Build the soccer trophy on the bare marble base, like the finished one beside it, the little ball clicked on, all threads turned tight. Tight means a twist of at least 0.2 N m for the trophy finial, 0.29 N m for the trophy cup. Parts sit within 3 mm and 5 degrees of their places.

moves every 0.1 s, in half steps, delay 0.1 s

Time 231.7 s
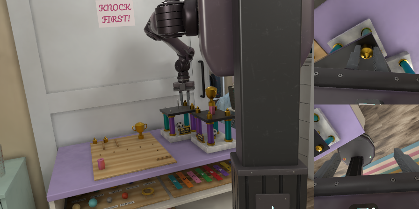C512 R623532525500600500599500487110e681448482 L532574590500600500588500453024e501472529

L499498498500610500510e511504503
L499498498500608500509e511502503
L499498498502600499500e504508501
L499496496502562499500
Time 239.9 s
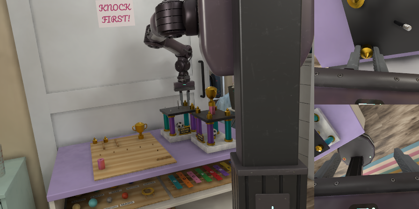C512 R623532526500600500599500487110e681448482 L532574590500600500400500494024e499481528

hold
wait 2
L499498496500548500500
L499498496500594500500
L499498496500606500500e516478504
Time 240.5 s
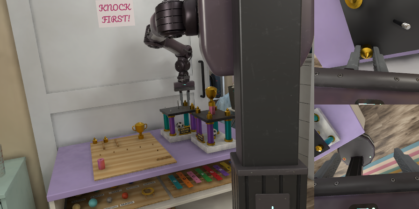C512 R623532526500600500599500487110e681448482 L532574590500600500402500520024e499479528

L499498496500608500500
L499498496500610500500
L499498496500608500500
L499498496500608500500
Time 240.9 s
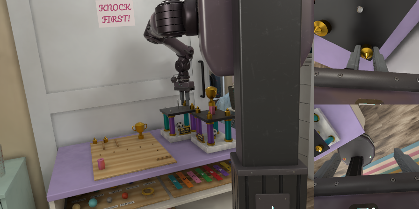C512 R623532526500600500599500487110e681448482 L532574590500600500449500586024e500474529

L499498496500608500500
L499498496500608500500e511498503
L499498496500608500500e509506502
L499498496500608500500e509506502
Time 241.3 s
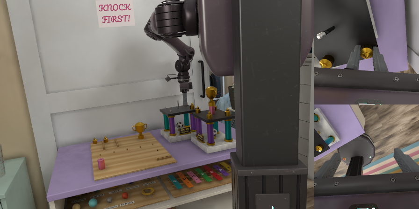C512 R623532526500600500599500487110e681448482 L532574590500600500529500596024e501472529

L499498496500608500500e509508502
L499498496500608500500
L499498496500608500500e511504501
L499498496500608500500e509508502
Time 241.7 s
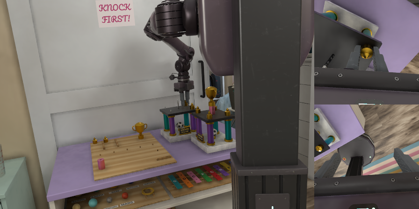C512 R623532526500600500599500487110e681447482 L532574590500600500590500543024e501472529

L499498496500608500500e510508499
L499498496500608500500e509508502
L499496496500608500500
L499496496500608500500e509502504
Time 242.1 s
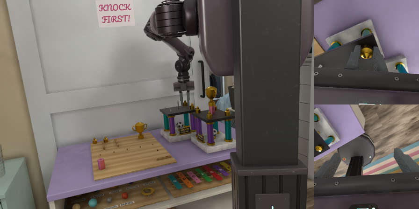C512 R623532526500600500599500487110e681448482 L532574590500600500593500462024e501471529

L499496496500608500510e507512502
L499496496500610500509e511506501
L499496496500602500500e511502503
L499496496500562500500
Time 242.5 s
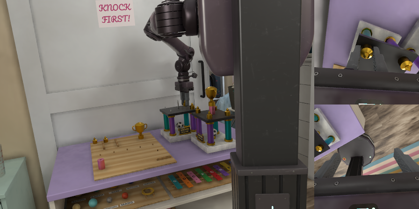C512 R623532526500600500599500487110e681448482 L532574590500600500534500406024e501472529

L499496496500512500500
L499498496500456500500
L497500497500412500500
L497502497500396500500
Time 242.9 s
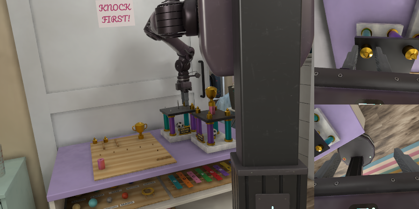C512 R623532525500600500599500487110e681448482 L532573590500600500541500409033e500474529

L499500498500392500500
L499498496500392500500e506520500
L499498496500392500500
L499498496500392500500
